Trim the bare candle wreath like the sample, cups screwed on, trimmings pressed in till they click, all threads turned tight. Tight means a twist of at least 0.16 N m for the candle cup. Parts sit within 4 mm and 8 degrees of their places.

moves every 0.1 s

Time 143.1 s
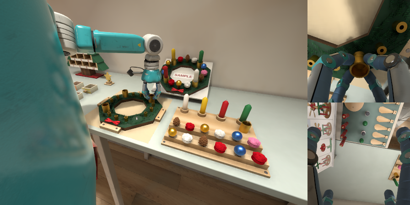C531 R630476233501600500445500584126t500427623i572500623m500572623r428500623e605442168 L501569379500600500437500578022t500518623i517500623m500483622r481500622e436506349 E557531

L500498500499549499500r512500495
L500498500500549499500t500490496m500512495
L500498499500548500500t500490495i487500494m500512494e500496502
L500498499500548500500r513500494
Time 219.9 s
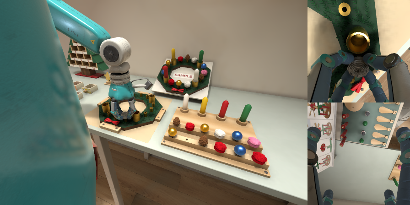C531 R629476233501600500445500584126t500427623i572500623m500572623r428500623e605442168 L477569345500600500581500441024t500518623i519500623m500481623r481500622e416476348 E557531

L500504500
L499504500i486500494m500514494r513500494
L499505500t500489495i485500493m500516493r514500493
Lt500488494i483500492m500518492r516500492
Lt500487494i482500491m500518491r517500492
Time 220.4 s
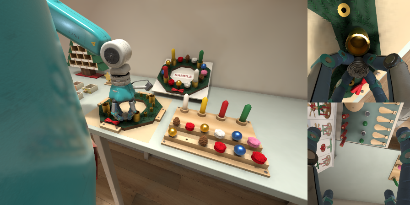C531 R629477235501600500444500583126t500427623i572500623m500572623r428500623e605444169 L476571345500600500581500442024t500518623i518500623m500481623r481500622e415479348 E557531

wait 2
L499502500t500494497i491500496m500510496r509500496
L499500500t500501500i499500500m500500501r501500500
L499499500t500501500i501500500m500499500r499500500
L499497500t500502500i502500500m500497500r498500500
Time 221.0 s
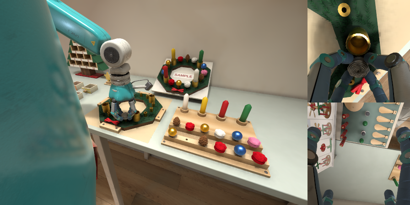C531 R630476233501600500445500584126t500427623i572500623m500572623r428500623e605442168 L477570345500600500581500441027t500520623i520500623m500479623r479500623e416477348 E557531

L499492500t500503500i503500500m500497500r497500500
L500486499500499500500t500503500i503500500m500497500r497500500
L504479498500496500500r498500500
L511473497500492500500t500502500i502500500
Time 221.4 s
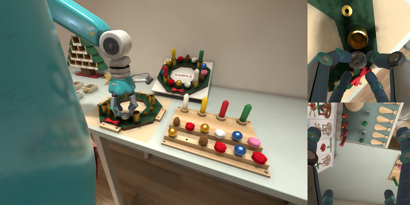C531 R628477233501600500445500583126t500427623i572500623m500572623r428500623e604443167 L477564343500600500583500445034t500523623i523500623m500476623r476500622e414474347 E557531

L524473493500487500500
L537476489500484500500i501500500m500499500
L549480486500482500500i501500500r499500501
L556484484500482500500
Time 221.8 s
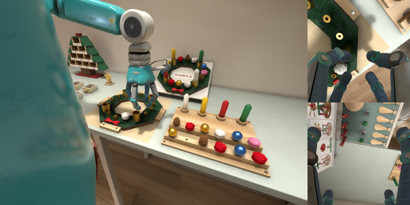C531 R628477233501600500445500583126t500427623i572500623m500572623r428500623e604443167 L495554338500600500594500467036t500524623i524500623m500475623r476500623e422482350 E557531

L559488482500482500500
L559491482500482500500
L560493482500481500500
L559495482500481500500
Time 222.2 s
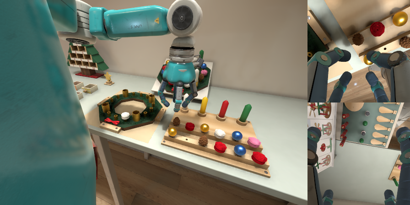C531 R629476233501600500445500584126t500427623i572500623m500572623r428500623e605442168 L523550331500600500600500494036t500524623i524500623m500475623r475500623e450499354 E557531

L558497482501482500500
L556498483501482500500
L549499485500482499500
L539500488500483499500
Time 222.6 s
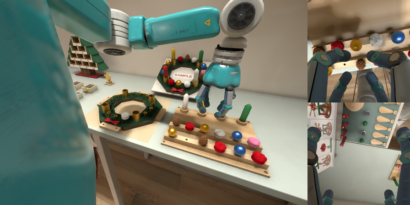C531 R630476233501600500445500584126t500427623i572500623m500572623r428500623e605442168 L546550324499600500598501521036t500524623i524500623m500475623r475500623e476506348 E557531

L528500491500485499500
L519500493501488499500
L510500496501494500500
L503499499500498500500
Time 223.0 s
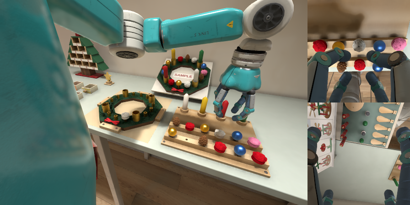C531 R630476233501600500445500584126t500427623i572500623m500572623r428500623e605442168 L553550322499600500594501535036t500524623i524500623m500475623r475500623e485507344 E557531

L499498500
hold
L499500500
L499508500
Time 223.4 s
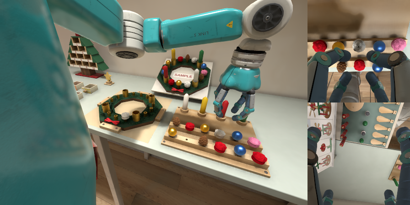C531 R630476233501600500445500584126t500427623i572500623m500572623r428500623e605442168 L553551322500600500594500535036t500524623i525500623m500475623r475500623e485507344 E557531

L499518500
L499526500
L499531499
L499529499
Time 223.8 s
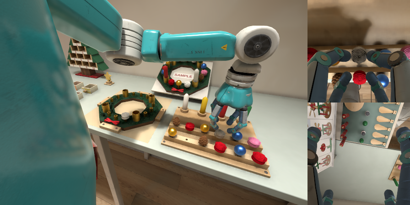C531 R629476233501600500445500584126t500427623i572500623m500572623r428500623e605442168 L553562322499600500594501535036t500524623i524500623m500475623r475500623e484511342 E557531

L499524500
L499517500
L500509499
L500504499
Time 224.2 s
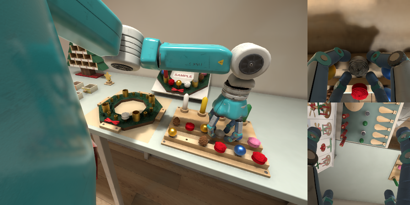C531 R629476233501600500445500584126t500427623i572500623m500572623r428500623e605442168 L554570322500600500594500535036t500524623i525500623m500475623r475500623e483514340 E557531

hold
hold
hold
L499498500500499500500t500495500i495500500m500506500r506500500
L499498500500498500500
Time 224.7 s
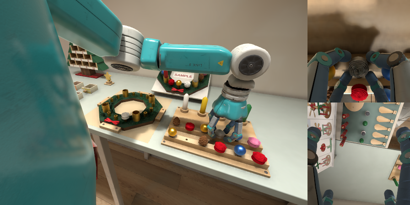C531 R629476233501600500445500584126t500427623i572500623m500572623r428500623e605442168 L554570322500600500593500536034t500523623i524500623m500476624r476500624e483514340 E557531

L499498500500497500500t500495500i495500500m500506500r506500500
L499499500500497500500t500495500i495500500m500506500r506500500
L499499499500497500500t500497499i497500499m500504498r504500498
L499498499500497500500t500493496i490500495m500511494r511500494
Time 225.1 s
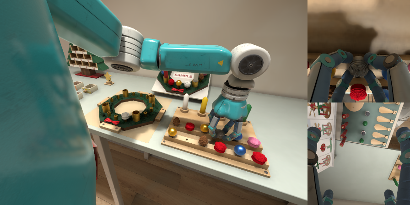C531 R629476233501600500445500584126t500427623i572500623m500572623r428500623e605442168 L553570322500600500592501540026t500519624i520500624m500480624r481500624e483515340 E557531

L499494499t500489494i483500492m500517491r517500491
L500487500t500487493i482500490m500519490r519500490
L500478500t500488494i482500491m500518491r518500491
L498472502
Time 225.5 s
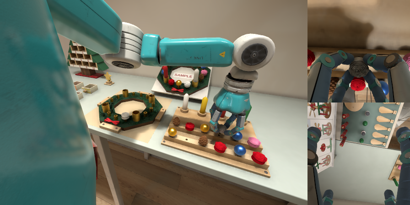C531 R630476233501600500445500584126t500427623i572500623m500572623r428500623e605442168 L553564322500600500591500541023t500518622i518500622m500482623r482500623e483513341 E557531

L488472512500497500500i484500492
L477477524500492500500
L467484535500488500500
L461489541500485500500e457493515
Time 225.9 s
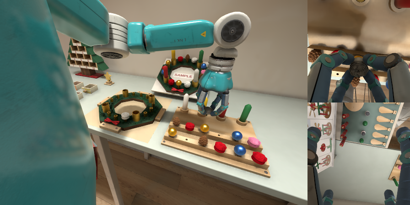C531 R629476233500600500445500584126t500427623i572500623m500572623r428500623e605442168 L543555334500600500585500553022t500517622i518500622m500482623r483500623e474508347 E557531

L459493543500483500500e455493512
L459495544500483500500e456490510
L459495544501483500500e458488507
L459496543501483500500
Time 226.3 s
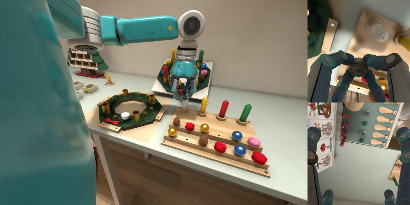C531 R629476233500600500445500584126t500427623i572500623m500572623r428500623e605442168 L525553354500600500568500573021t500517622i518500622m500482622r483500622e454504352 E557531

L459497544500483500500
L459498544500483500500
L460499543500483500500
L462499541500483501500
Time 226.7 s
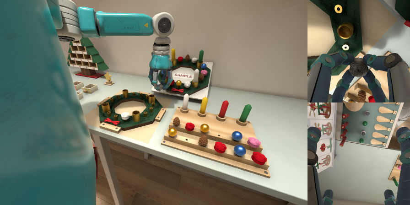C531 R629476233501600500445500584126t500427623i572500623m500572623r428500623e605442168 L508554373500600500547500589021t500517622i518500622m500483622r483500622e439497353 E557531

L467500536501483501500
L472500530501484500500
L479500521500486500500
L486499514500489500500
